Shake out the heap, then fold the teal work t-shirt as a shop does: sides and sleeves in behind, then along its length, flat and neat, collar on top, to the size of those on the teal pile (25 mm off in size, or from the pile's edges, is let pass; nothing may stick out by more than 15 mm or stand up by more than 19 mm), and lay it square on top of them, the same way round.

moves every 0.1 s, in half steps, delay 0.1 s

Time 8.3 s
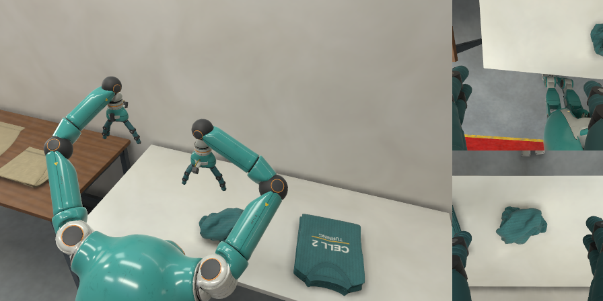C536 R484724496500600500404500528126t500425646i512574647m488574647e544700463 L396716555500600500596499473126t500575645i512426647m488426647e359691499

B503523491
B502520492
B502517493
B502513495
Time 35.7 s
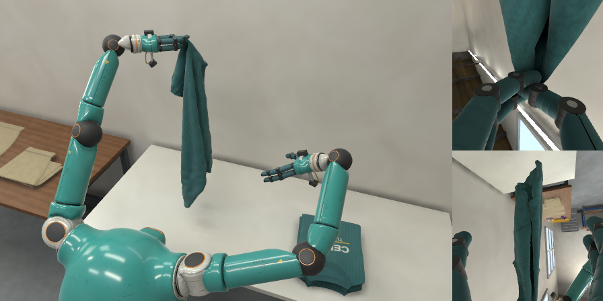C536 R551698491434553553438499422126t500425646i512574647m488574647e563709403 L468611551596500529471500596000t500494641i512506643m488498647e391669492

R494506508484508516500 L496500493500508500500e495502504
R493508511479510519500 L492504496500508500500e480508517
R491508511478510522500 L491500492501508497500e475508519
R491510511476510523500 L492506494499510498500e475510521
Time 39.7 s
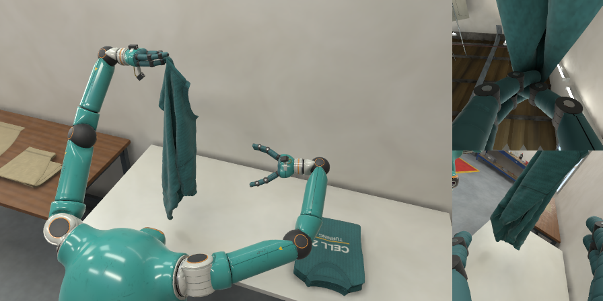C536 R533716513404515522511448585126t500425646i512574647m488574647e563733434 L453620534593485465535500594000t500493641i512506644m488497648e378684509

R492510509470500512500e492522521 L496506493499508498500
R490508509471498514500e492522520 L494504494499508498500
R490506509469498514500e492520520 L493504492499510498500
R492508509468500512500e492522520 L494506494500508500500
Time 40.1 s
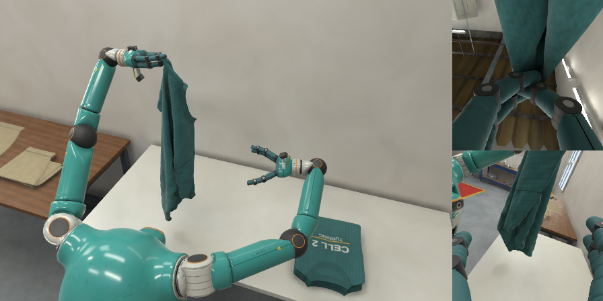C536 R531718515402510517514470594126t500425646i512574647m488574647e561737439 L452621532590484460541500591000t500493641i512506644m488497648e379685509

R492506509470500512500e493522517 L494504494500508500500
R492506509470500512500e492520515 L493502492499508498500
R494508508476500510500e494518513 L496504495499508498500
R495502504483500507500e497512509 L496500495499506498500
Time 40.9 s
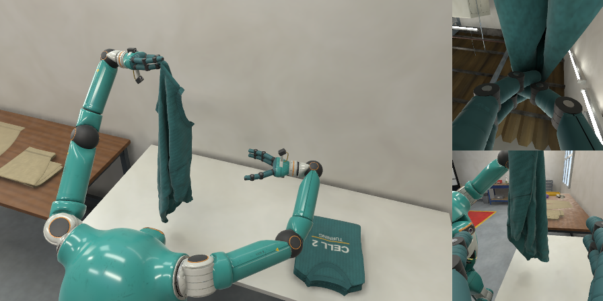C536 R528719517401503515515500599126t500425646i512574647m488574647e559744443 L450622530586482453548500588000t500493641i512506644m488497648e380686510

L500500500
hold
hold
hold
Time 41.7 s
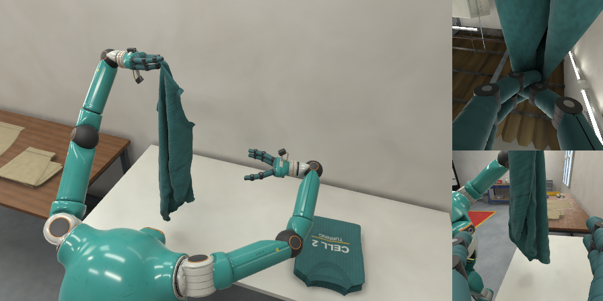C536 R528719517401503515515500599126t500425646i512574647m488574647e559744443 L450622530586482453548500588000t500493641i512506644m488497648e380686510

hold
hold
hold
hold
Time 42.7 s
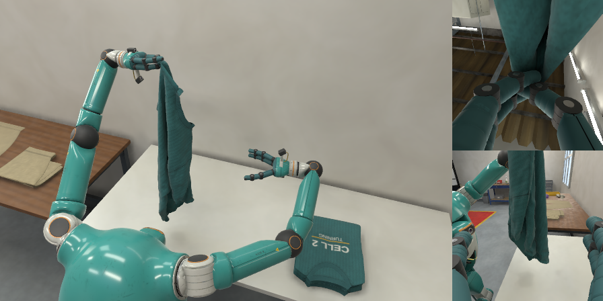C536 R528719517401503515515500599126t500425646i512574647m488574647e559744443 L450622530586482453548500588000t500493641i512506644m488497648e380686510

hold
hold
hold
hold
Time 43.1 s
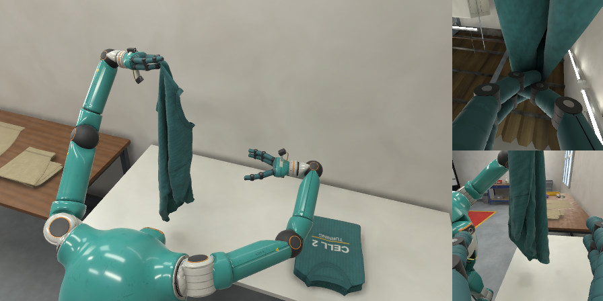C536 R528719517401503515515500599126t500425646i512574647m488574647e559744443 L450622530586482453548500588000t500493641i512506644m488497648e380686510

hold
hold
hold
hold
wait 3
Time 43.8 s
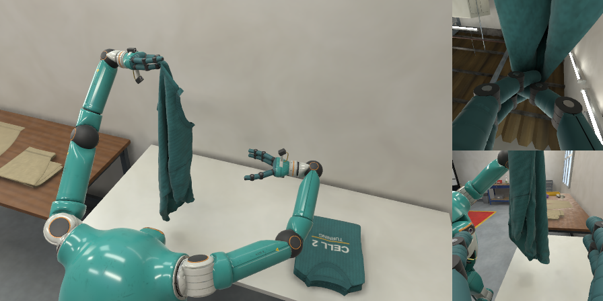C536 R528719517401503515515500599126t500425646i512574647m488574647e559744443 L450622530586482453548500588000t500493641i512506644m488497648e380686510

hold
hold
hold
hold
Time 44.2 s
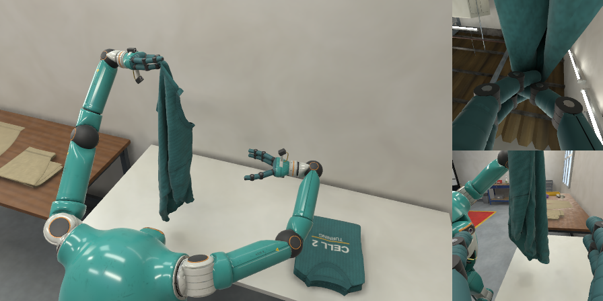C536 R528719517401503515515500599126t500425646i512574647m488574647e559744443 L450622530586482453548500588000t500493641i512506644m488497648e380686510

hold
hold
hold
hold
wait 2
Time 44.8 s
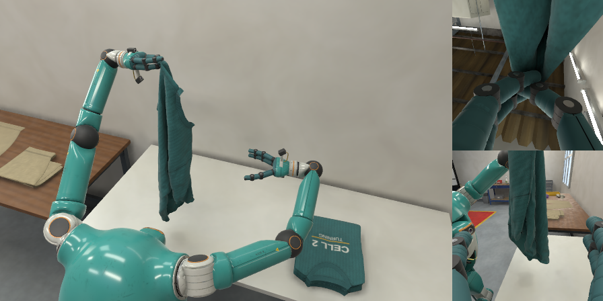C536 R528719517401503515515500599126t500425646i512574647m488574647e559744443 L450622530586482453548500588000t500493641i512506644m488497648e380686510

hold
hold
hold
hold
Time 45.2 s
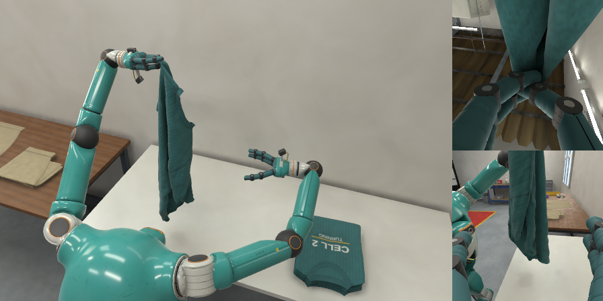C536 R528719517401503515515500599126t500425646i512574647m488574647e559744443 L450622530586482453548500588000t500493641i512506644m488497648e380686510

hold
R489500504500496500500t500501500i500499500m500499500
R475498508500494500500t500510500i500490500m500490500e487514523
R460496513501490502500t500512500i500488500m500488500
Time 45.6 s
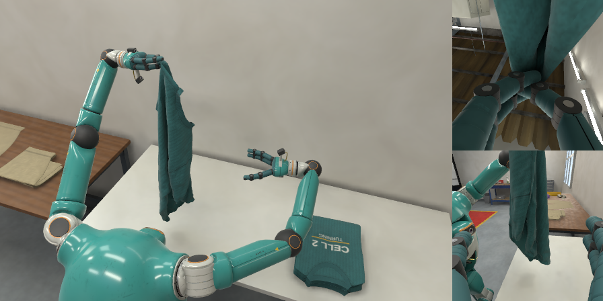C536 R527719517401503513513500599126t500426646i512573647m488573647e559744444 L450622530586482453548500588000t500493641i512506644m488497648e380686510

R451496518501488502500t500511499i500489499m500489499
R447494519501486502500t500508499i500490499m500490499
R447496517501486502500t500506500i500489500m500489500
R445496518501486502500t500506500i500488500m500488500
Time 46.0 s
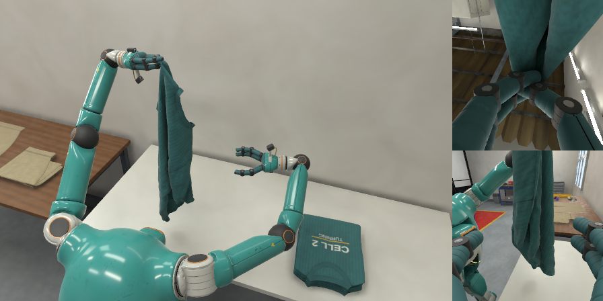C536 R516718521400502504504500600099t500440645i512557646m488557646e554746452 L450622530586482453548500588000t500493641i512506644m488497648e380686510

R445496520500486500500t500506500i500487500m500487500
R445494520498486501500t500507500i500488500m500488500
R445494520499488503500t500508500i500488500m500488500
R447496517501488502500t500509500i500488500m500488500
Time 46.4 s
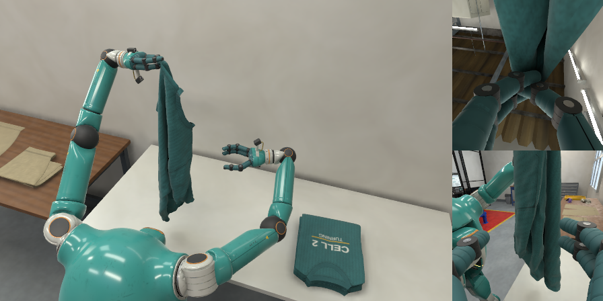C536 R504717525400501493493500600077t500448646i512542647m488542647e548745460 L450622530586482453548500588000t500493641i512506644m488497648e380686510

R449496517501486502500t500509500i500488500m500488500
R457496516501488502500t500509500i500489500m500489500
R468496512500492500500t500509500i500495500m500495500
R485498505t500512500i500496500m500496500
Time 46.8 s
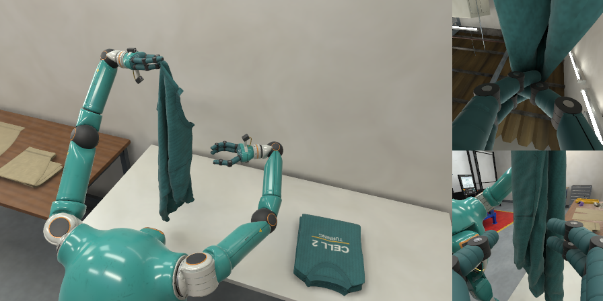C536 R494716528401500484484500599053t500459646i512529647m488529647e540744468 L450622530586482453548500588000t500493641i512506644m488497648e380686510

R496500499500500500500t500512500
Rt500503499i500496499m500496499
Rt500510497i500490497m500490497
Rt500503500i500498500m500498500
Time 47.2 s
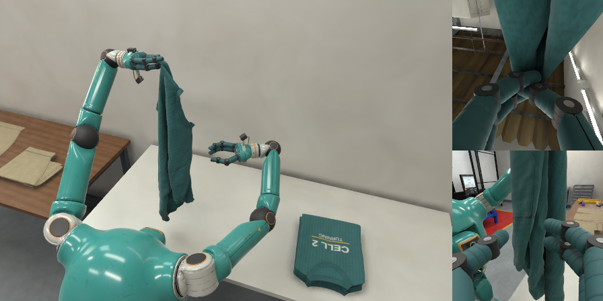C536 R492716528401500484484500599039t500469645i512525646m488525646e539744469 L450622530586482453548500588000t500493641i512506644m488497648e380686510

Rt500511498i500495499m500495499
Rt500499502i500505502m500505502
Rt500498501
hold
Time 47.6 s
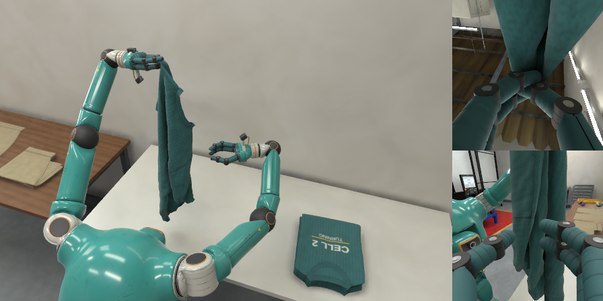C536 R492716528401500484484500599030t500476645i512523646m488523646e539744469 L450622530586482453548500588000t500493641i512506644m488497648e380686510

Ri500502500m500502500
hold
hold
hold
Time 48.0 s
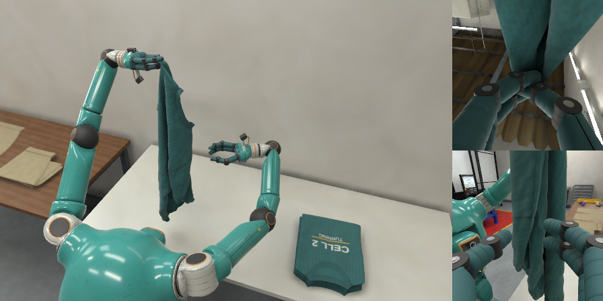C536 R492716528401500484484500599035t500473645i512526647m488526647e539744469 L450622530586482453548500588000t500493641i512506644m488497648e380686510

hold
hold
hold
hold
hold
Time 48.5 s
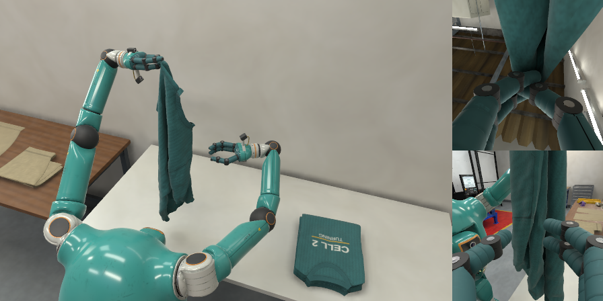C536 R492716528401500484484500599035t500473645i512526647m488526647e539744469 L450622530586482453548500588000t500493641i512506644m488497648e380686510

hold
hold
R490498503500496500500
R478498505500494500500e487488513
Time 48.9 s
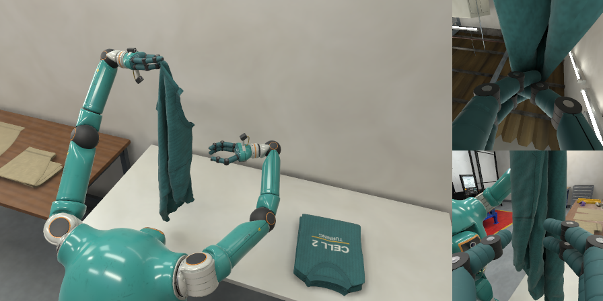C536 R492716528401500483483500599035t500473645i512526647m488526647e539744469 L450622530586482453548500588000t500493641i512506644m488497648e380686510

R466498505500490500500
R459496505500486500500
R457496503500486500500
R456496500500488500500
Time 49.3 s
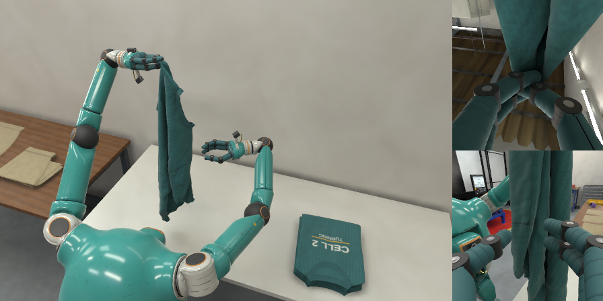C536 R485715529403500475475500597035t500473645i512526647m488526647e534741473 L450622530586482453548500588000t500493641i512506644m488497648e380686510

R458498495500492500500
R457500491500496500500
R460500486
R461500483
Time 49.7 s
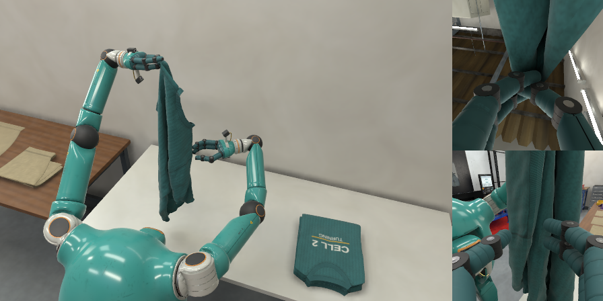C536 R475715528405500470470500595035t500473645i512526647m488526647e530742476 L450622530586482453548500588000t500493641i512506644m488497648e380686510

R467500483
R477502487e497524499
R489500493
hold
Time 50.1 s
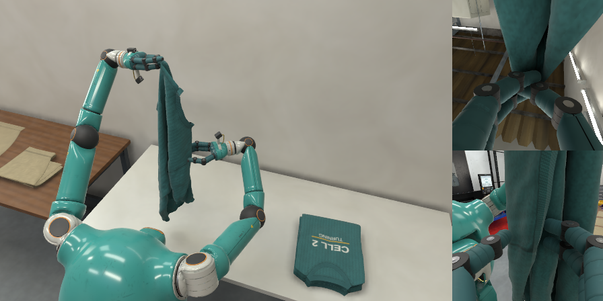C536 R469715524405500470470500595035t500473645i512526647m488526647e531747475 L450622530586482453548500588000t500493641i512506644m488497648e380686510

hold
hold
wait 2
Rt500505500i500495500m500495500
hold
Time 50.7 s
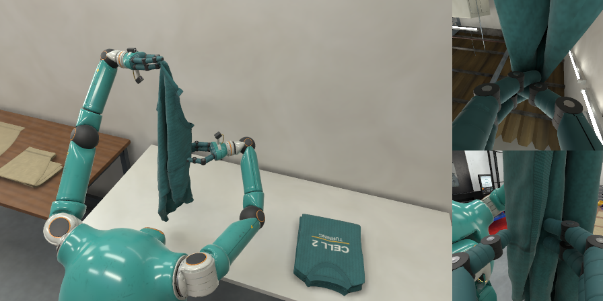C536 R469715525405500470470500595035t500473645i512526647m488526647e530748475 L450622530586482453548500588000t500493641i512506644m488497648e380686510

Rt500505500i500495500m500495500
Rt500505500i500495500m500495500
Rt500505500i500495500m500495500
Rt500505500i500495500m500495500
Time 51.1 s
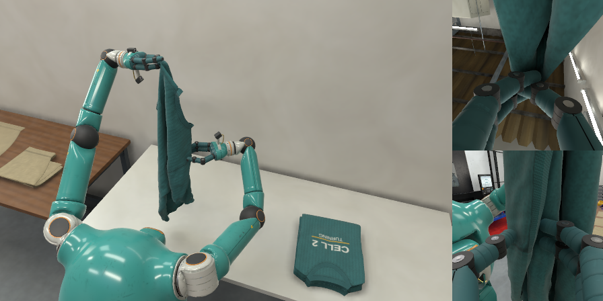C536 R469715525405500470470500595024t500479645i512520647m488520647e530748475 L450622530586482453548500588000t500493641i512506644m488497648e380686510

Rt500505500i500495500m500495500
Rt500505500i500495500m500495500
Rt500505500i500495500m500495500
Rt500505500i500495500m500495500
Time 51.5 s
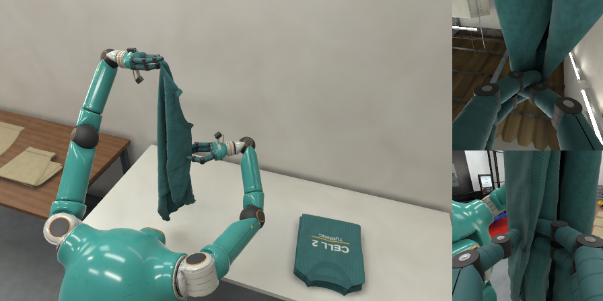C536 R469715525405500470470500595012t500485645i512514647m488514647e530748475 L450622530586482453548500588000t500493641i512506644m488497648e380686510

Rt500505500i500495500m500495500
Rt500505500i500495500m500495500
Rt500505500i500495500m500495500
Rt500505500i500494500m500494500
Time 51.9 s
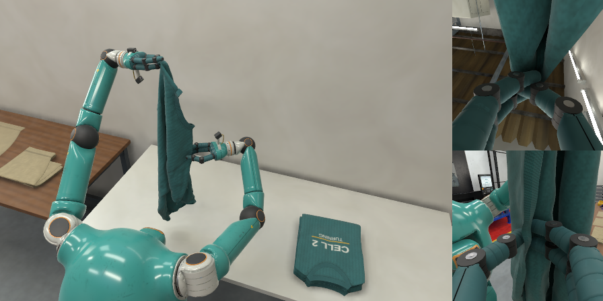C536 R469715525405500470470500595001t500491646i512509647m488509647e530748475 L450622530586482453548500588000t500493641i512506644m488497648e380686510

Rt500506499i500493499m500494499
Rt500502499i500492499m500493499
Rt500509496i500493497m500493497
Rt500520490i500485493m500485493
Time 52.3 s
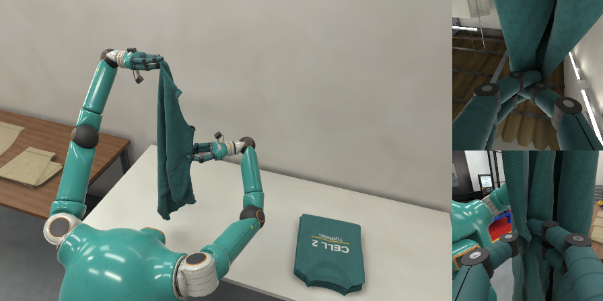C536 R469715525405500470470500595000t500491647i512506648m488506648e530748475 L450622530586482453548500588000t500493641i512506644m488497648e380686510

Rt500529482i500478487m500478487
Rt500530480i500477486m500476486
Rt500529481
Ri500478487m500477487
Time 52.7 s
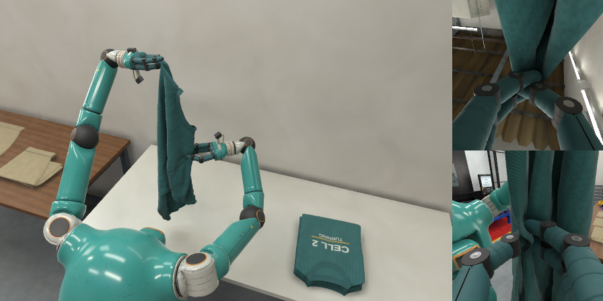C536 R469715525405500470470500595000t500494645i512504647m488504647e530748475 L450622530586482453548500588000t500493641i512506644m488497648e380686510

hold
hold
hold
hold
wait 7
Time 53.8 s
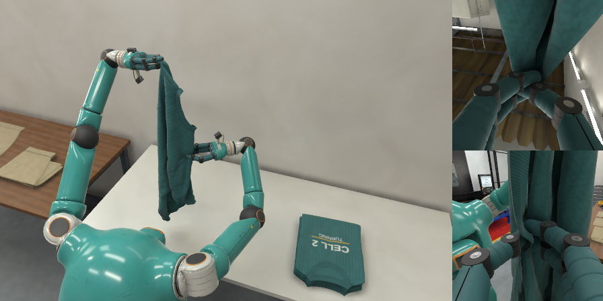C536 R469715525405500470470500595000t500494646i512504647m488504647e530748475 L450622530586482453548500588000t500493641i512506644m488497648e380686510

hold
R511492501500506500500 L496500506501496502500
R523484499499512498500 L491502511501492502500
R539474496501520497500 L486504515501486504500
R547466497501524497500 L484508522501482504500
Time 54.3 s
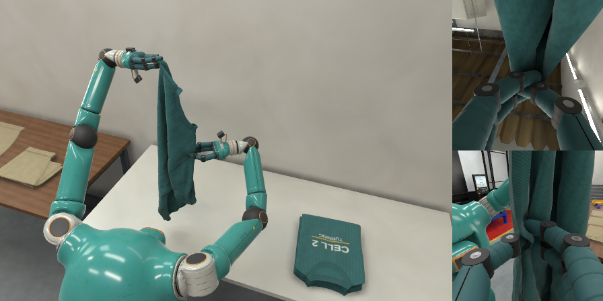C536 R472713525403501476476500597000t500494645i512504647m488504647e533748473 L449622532588484456544500590000t500493641i512506644m488497648e378686510

R550460499501526497500e537496471 L480508523501480504500
R548458499499528498500e531496473 L481510525502480506500e456504502
R546458500499528498500 L481510525502480506500
R544454498501526497500 L480508521504482505500
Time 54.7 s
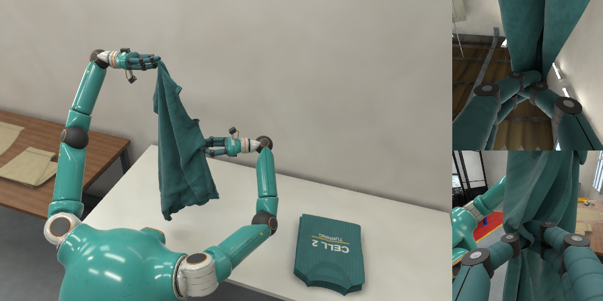C536 R483704525400502496496500600000t500494645i512504647m488504647e541747467 L445624538595488470530501595000t500493641i512506644m488497648e370688511

R542456499499526498500 L481514525502482506500
R540452502499524498500 L479516526500484506500
R539450502499522498500 L478518524500486506500
R539450502499524498500 L476520524502488506500
